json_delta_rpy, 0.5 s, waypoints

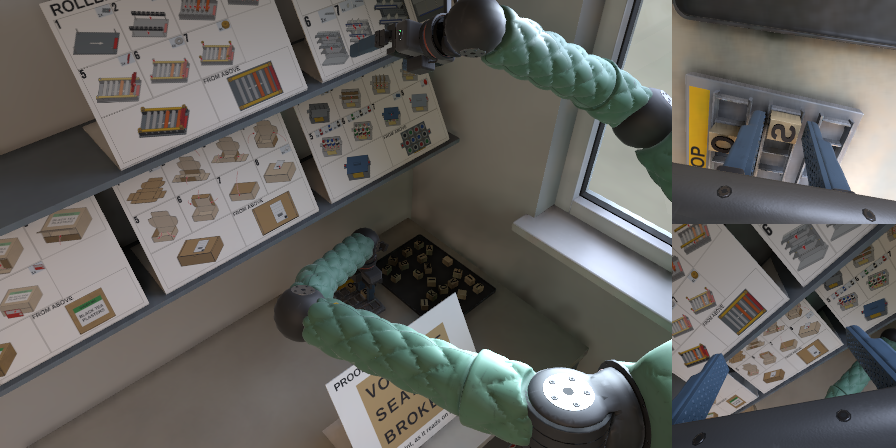R 589 440 945, 69 52 -51, 29 -84 -46, 110. L 850 440 35, 0 0 -100, -91 -42 0, 36. Base. Camera -372 644 1442, 74 -8 -67, -15 -99 -5

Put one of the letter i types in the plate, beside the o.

{"right": {"position": {"x": 0.4, "y": -0.1, "z": -0.1}}, "left": {"position": {"x": 0.3, "y": -0.2, "z": 7.0}}, "base": {"forward": 0.1, "left": -0.1, "turn_left": 0.0}}
